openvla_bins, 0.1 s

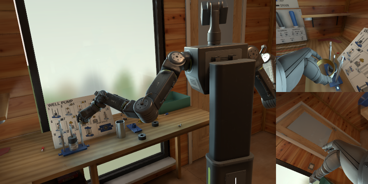R 758 -269 1530, -79 -22 57, 60 -10 79, 81, tips 13 -10 103, 18 89 104, 3 90 105, -11 90 102, -24 88 86. L -314 160 1228, -28 67 69, 81 -22 54, 37, tips 13 -5 105, 13 -71 106, 5 -38 53, -9 -36 47, -18 -35 43. Base. Camera 656, -8 -96 -26

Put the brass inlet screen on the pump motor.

128 128 128 128 128 128 255 128 128 128 128 128 128 128 128 128 128 128 128 128 128 128 115 128 127 128 127 127 69 128 128 128 128 128 128 128 128 128 128 128 128 128 128 128 128 128 128
